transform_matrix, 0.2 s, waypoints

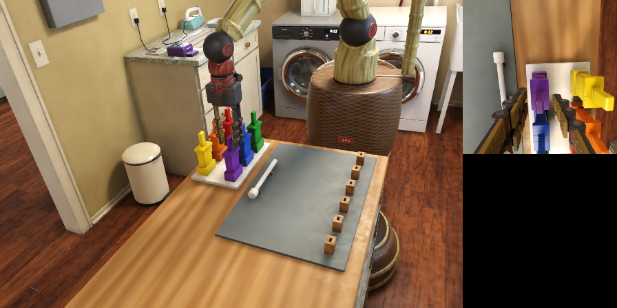R 597 -306 155, 0 0 -100, -9 -100 0, 42. Base. Camera 1490 108 708, -77 -36 -53, -36 93 -10
matrix: 0.996 -0.090 0.002 0.597 -0.090 -0.996 0.001 -0.306 0.002 -0.002 -1.000 0.155; gripper: 0.042
base: 0.000 0.000 0.000

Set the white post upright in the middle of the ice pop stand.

matrix: 0.995 -0.098 0.000 0.597 -0.098 -0.995 0.003 -0.306 0.000 -0.003 -1.000 0.186
